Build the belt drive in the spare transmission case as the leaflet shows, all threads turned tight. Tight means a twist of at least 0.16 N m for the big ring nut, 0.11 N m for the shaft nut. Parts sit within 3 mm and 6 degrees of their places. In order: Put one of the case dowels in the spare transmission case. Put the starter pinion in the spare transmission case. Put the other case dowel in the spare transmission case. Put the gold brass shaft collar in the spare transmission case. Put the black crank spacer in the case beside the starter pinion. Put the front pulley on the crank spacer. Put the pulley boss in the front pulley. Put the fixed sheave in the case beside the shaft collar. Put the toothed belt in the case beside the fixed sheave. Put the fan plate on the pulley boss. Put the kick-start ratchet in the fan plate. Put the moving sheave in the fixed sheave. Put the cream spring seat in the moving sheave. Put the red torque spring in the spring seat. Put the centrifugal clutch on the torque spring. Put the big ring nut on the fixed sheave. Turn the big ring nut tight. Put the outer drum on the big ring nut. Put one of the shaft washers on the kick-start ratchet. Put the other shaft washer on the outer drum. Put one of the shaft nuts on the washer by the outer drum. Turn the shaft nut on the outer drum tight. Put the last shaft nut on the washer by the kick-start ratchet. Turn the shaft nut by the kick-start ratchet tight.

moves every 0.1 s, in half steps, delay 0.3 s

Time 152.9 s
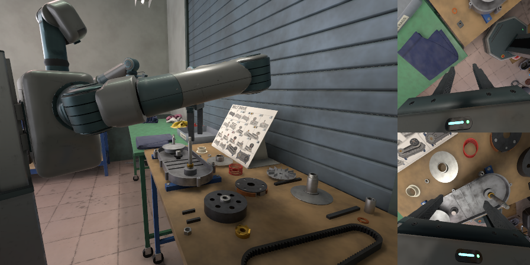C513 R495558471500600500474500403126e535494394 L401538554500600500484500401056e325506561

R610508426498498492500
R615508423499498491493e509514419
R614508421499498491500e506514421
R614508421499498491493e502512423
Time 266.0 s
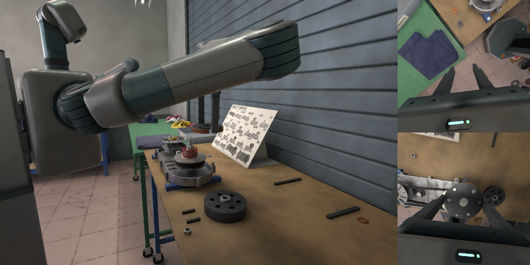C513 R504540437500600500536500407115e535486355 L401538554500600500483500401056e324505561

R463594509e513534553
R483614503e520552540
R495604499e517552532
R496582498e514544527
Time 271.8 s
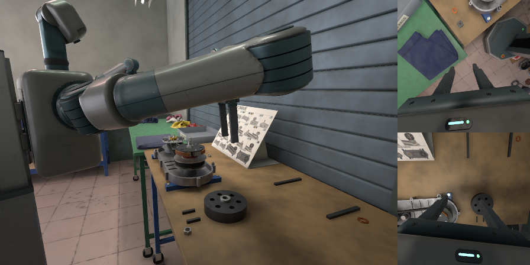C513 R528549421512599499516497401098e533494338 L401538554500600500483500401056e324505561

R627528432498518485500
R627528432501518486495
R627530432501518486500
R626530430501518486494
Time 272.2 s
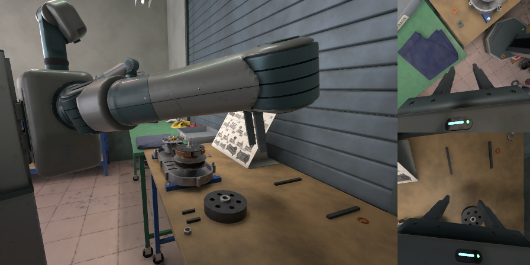C513 R550553410519598496505495400088e530500327 L401538554500600500483500401056e324505561

R625530433500518484500
R625528433500518484495
R625528433500518484500e504506507
R627528432501518486495e508504514
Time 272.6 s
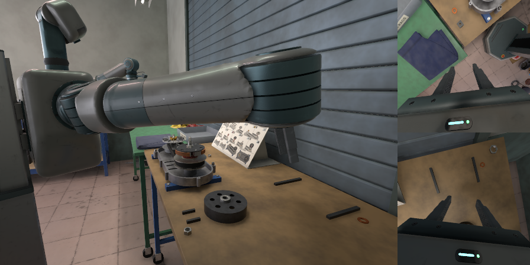C513 R571558398526596494494496400077e527505321 L401538554500600500483500401056e324505561

R627528432501518486500e510498520
R627530432499518487495e515504528
R627528432500518484500e519504535
R627528432500518484495e520502540
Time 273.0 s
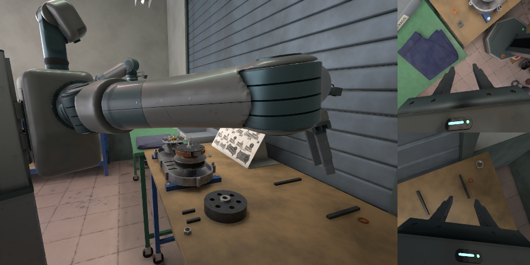C513 R592563387532594491483496402067e526507318 L401538554500600500483500401056e324505561

R625528433500518484500
R624530434500518484496
R615542439499516487500
R600560448499514487500
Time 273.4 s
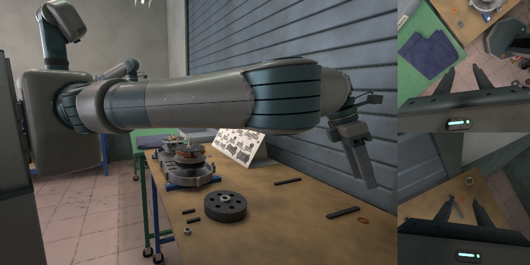C513 R614568375537592487472498404057e528508321 L401538554500600500483500401056e324505561

R566572467
R535574484
R511560495
R503544498501500497500
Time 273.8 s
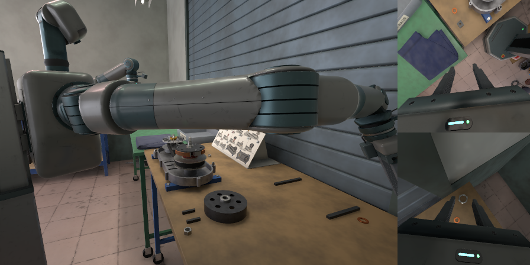C513 R632575365542589482462499407053e531510329 L401538554500600500483500401056e324506561

R500528500
R500518500
hold
hold
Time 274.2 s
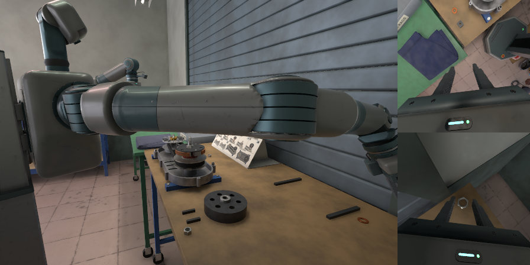C513 R635584364543588482462500408053e533514331 L401538554500600500483500401056e324506561

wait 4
R498504497
hold
hold
hold
R498522497
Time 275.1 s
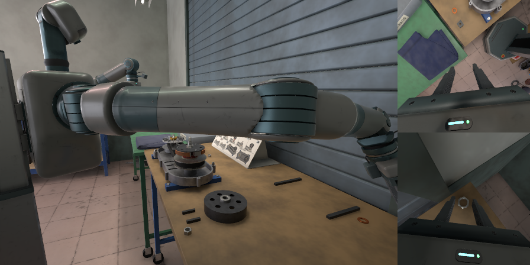C513 R635586364544588482462500408053e533514332 L401538554500600500483500401056e324506561

R498540497500502500500
R500546496
R501536497
R499524498
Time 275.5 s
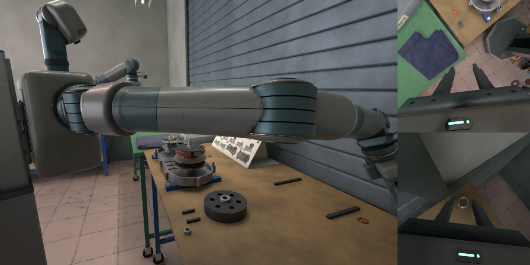C513 R635588364544588482462500408053e533515331 L401538554500600500483500401056e324506561

R499516498
hold
hold
hold
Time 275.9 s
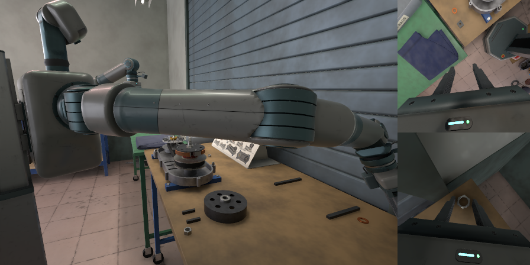C513 R635594364543588481461500408053e533517333 L401538554500600500483500401056e324506561

R499502498500500500460
R499502498500500500460
R499502498500500500460
R499502498500500500490
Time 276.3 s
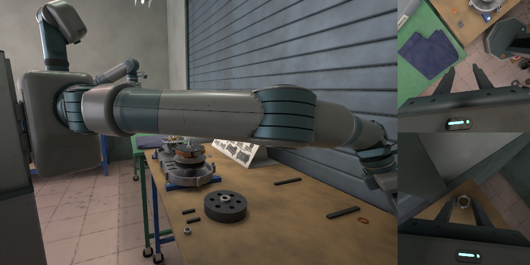C513 R635594364543588481461500408053e533517333 L401538554500600500483500401056e324506561

R498502497500500500490
R498502497500500500490
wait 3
R501502497
hold
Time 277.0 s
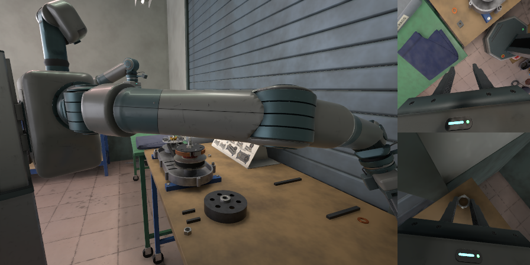C513 R635594364543588481461500408038e533517333 L401538554500600500483500401056e324506561

hold
R499474498
R496444500
R472416512502502499500
R445410524
R415424540e486466469
R396442552500504500500e486472473
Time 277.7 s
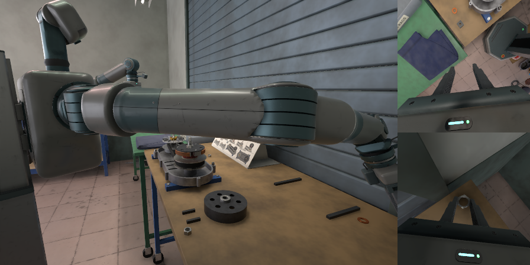C513 R635591364543588481461500408038e533516332 L401538554500600500483500401056e324506561

R384458559
R379464560499506503500
R378466561
R378464561501504502500
